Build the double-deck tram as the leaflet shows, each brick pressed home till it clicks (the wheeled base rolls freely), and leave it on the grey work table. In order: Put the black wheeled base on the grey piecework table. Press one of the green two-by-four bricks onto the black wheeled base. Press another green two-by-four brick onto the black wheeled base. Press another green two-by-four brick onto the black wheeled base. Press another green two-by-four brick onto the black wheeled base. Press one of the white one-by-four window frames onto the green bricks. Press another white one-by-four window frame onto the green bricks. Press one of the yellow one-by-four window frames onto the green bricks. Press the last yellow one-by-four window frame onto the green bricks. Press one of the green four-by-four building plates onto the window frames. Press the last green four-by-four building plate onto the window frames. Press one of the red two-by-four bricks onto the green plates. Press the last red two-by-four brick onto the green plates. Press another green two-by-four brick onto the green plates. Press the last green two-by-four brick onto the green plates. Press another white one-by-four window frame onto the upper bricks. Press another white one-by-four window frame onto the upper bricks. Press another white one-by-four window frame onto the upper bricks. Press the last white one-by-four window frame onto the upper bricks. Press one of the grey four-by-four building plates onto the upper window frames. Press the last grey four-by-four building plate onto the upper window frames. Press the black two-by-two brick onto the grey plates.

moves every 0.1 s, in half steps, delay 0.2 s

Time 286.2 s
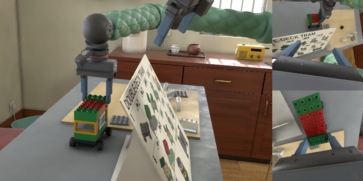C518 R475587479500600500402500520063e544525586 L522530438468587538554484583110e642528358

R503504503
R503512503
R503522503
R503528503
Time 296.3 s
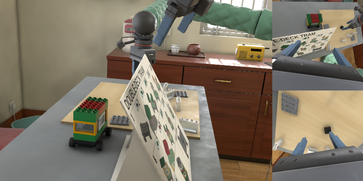C518 R512587539499600499455500589077e556518655 L522530438468587538554484583110e642528358

R568514618501556498500
R569516621501556498500
R568518618501550498500e573514597
R565520613498544499500
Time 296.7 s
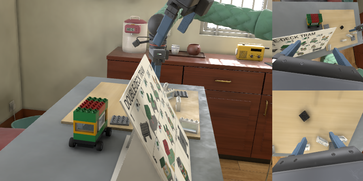C518 R526591564499600500495500600077e569520679 L522530438468587538554484583110e642528358

R553526590498530499500
R534530559501514498500
R516526528
R505516509
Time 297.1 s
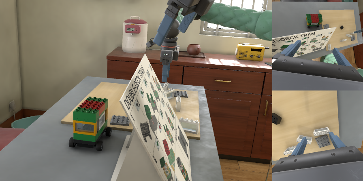C518 R538596584499600499521501598077e586524699 L522529438468587538554484583110e642528358

R503506500
hold
hold
hold
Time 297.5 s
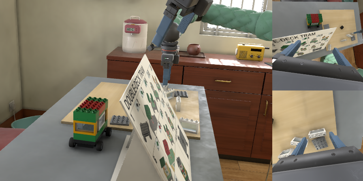C518 R539599587500600500522500598077e589526702 L522530438468587538554484583110e642528358

hold
hold
R500498500
R498498499
hold
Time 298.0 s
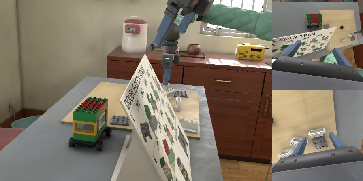C518 R540599587500600500522500598077e589526702 L522530438468587538554484583110e642528358

hold
hold
R502510501
R499524502
R499530502
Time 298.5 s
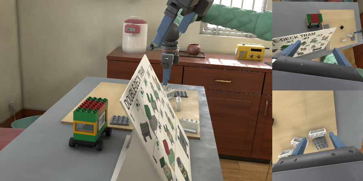C518 R539599586500600500522500598077e589526701 L522530438468587538554484583110e642528358

R502526501
R502520501500502500500
R502514501e491500492
hold
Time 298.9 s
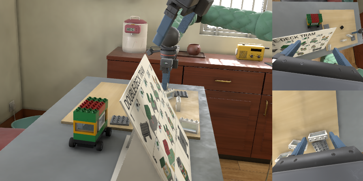C518 R539605586500600500522500598077e588528701 L522530438468587538554484583110e642528358

hold
hold
R502498501500500500473
R502500501
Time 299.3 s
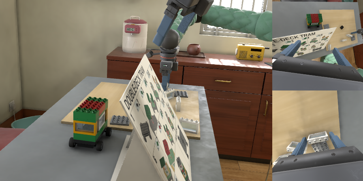C518 R539607586500600500523500597077e588528701 L522530438468587538554484583110e642528358

hold
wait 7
R503498503
hold
hold
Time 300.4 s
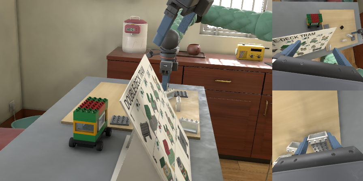C518 R539607586500600500523500597063e587528701 L522530438468587538554484583110e642528358

hold
R503484500
R500466497
R493446486
R483434473
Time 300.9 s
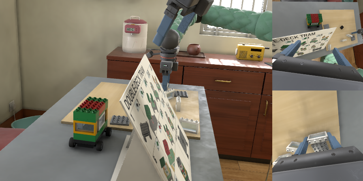C518 R539606587500600500523500597063e588528701 L522530438468587538554484583110e642528358

R470430455
R458436437500498500500e442470435
R448446418e431468417
R437454404e423470401
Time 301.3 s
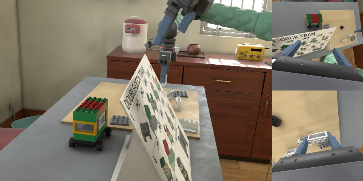C518 R535594581500600500523500597063e584523697 L522530438468587538554484583110e642528358

R434468397e423482392
R433476393499498502500e426486388
R435482393
R435482390499498502500
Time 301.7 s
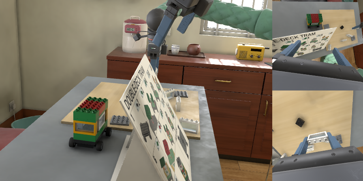C518 R522585562501600500522499598063e570517679 L522530438468587538554484583110e642528358

R439482388
R441482386499498502500
R443482386
R446482383e460500366
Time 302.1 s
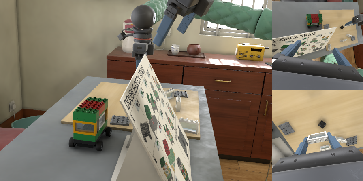C518 R508582539501600500520500598063e557515655 L522530438468587538554484583110e642528358

R452482383499498502500
R454482382
R458482380
R460482379500498503500
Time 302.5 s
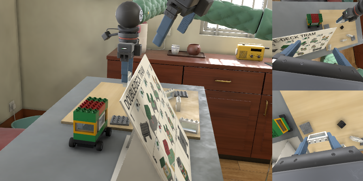C518 R496578514501600500519500598063e548513630 L522530438468587538554484583110e642528358

R463482381
R464486383
R469492399
R476500418
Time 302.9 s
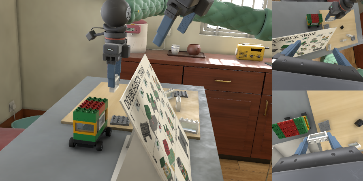C518 R487575488501600501518499598063e545514601 L522530438468587538554484583110e642528358

R481504441
R486506460
R491508480
R498510493
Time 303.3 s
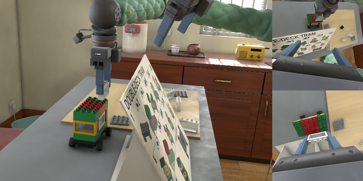C518 R481575470500600501518499598063e546516579 L522530438468587538554484583110e641528358

hold
hold
hold
R502498501
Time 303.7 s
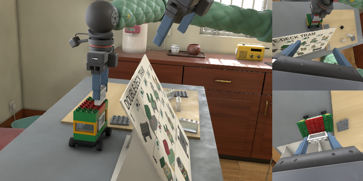C518 R479578466500600500518500598063e547518575 L522530438468587538554484583110e641528358

hold
hold
hold
hold
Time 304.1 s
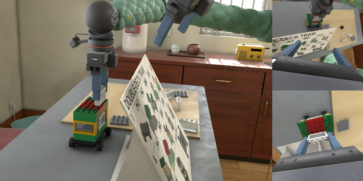C518 R479578466500600500518500598063e547518575 L522530438468587538554484583110e642528358

hold
hold
R503496503
R503494505
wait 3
R502502501
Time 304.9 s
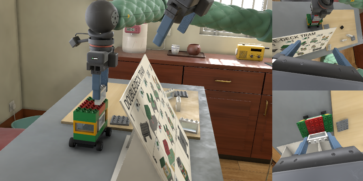C518 R479577467500600500518500598063e547518576 L522530438468587538554484583110e642528358

R500508500
R499508502
R500504503
R503502503
R503504503
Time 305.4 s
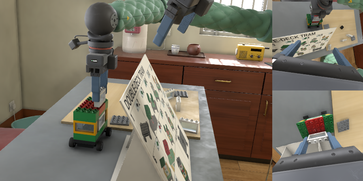C518 R479579466500600500518500598063e547519575 L522530438468587538554484583110e642528358

R503510503
R502518504
R503524503
R502530501
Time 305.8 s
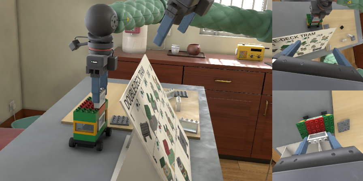C518 R479580466500600500518500598063e547519575 L522530438468587538554484583110e642528358

hold
R502528501
R503514503
R503502503
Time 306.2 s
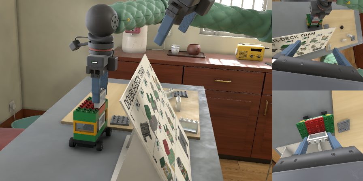C518 R479580466499600500518500598064e547520574 L522530438468587538554484583110e641528358

R502500504
hold
hold
hold
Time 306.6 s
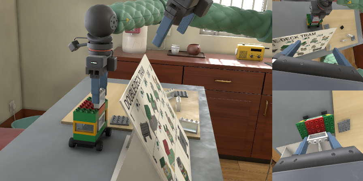C518 R479580466500600500518500598063e547520575 L522530438468587538554484583110e641528358

hold
R503500503
hold
hold
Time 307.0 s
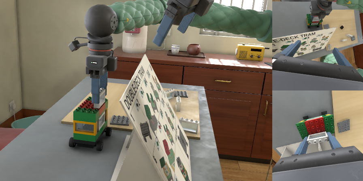C518 R479580466500600500518500598063e547520575 L522530438468587538554484583110e641528358

hold
R503494503
R503492503
R503490503
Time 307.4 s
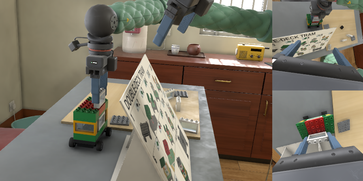C518 R479580466500600500518500598063e547520575 L522530438468587538554484583110e641528358

hold
R503496503
R502500501
hold
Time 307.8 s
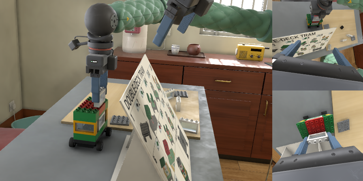C518 R479579466500600500518500598063e547519575 L522530438468587538554484583110e642528358

R502502501
R503502503
R503504503
R502510504
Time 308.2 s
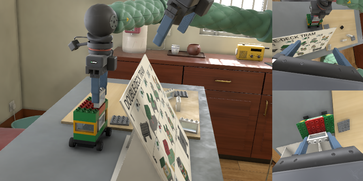C518 R479580466500600500518500598063e547520575 L522530438468587538554484583110e642528358

R503518503
R502522501
R502522501
R502524501
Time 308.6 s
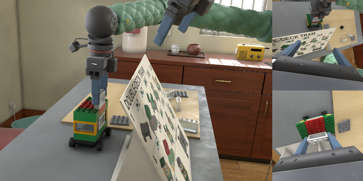C518 R479581466500600500518500598063e547520575 L522530438468587538554484583110e641528358

R502522504
R503510503
R503498503
R502496501
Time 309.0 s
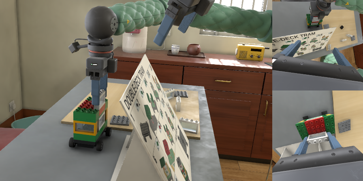C518 R479581466499600500518500598063e547521574 L522530438468587538554484583110e641528358

hold
R503496505
hold
hold
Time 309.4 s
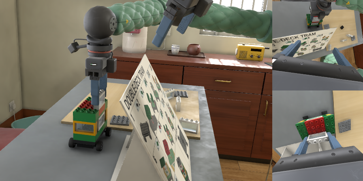C518 R479581466500600500518500598063e547520574 L522530438468587538554484583110e641528358

hold
R503496503500500500511
hold
hold
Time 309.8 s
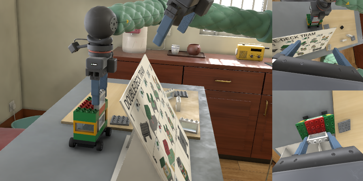C518 R479581466500600500518500598063e547520575 L522530438468587538554484583110e641528358

hold
hold
hold
hold
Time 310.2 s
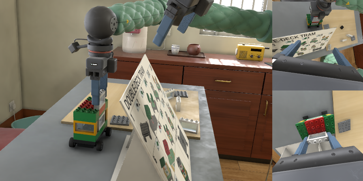C518 R479581466500600500518500598063e547520575 L522530438468587538554484583110e642528358

hold
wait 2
R502472504500500500503
R504446508
R511424527
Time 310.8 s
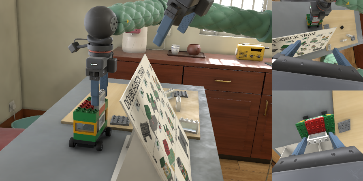C518 R479581466500600500518500598074e547520575 L522530438468587538554484583110e642528358

R522430555
R533454589e492472582
R542494612500498500500e490492610
R549522623500496500500e491510622
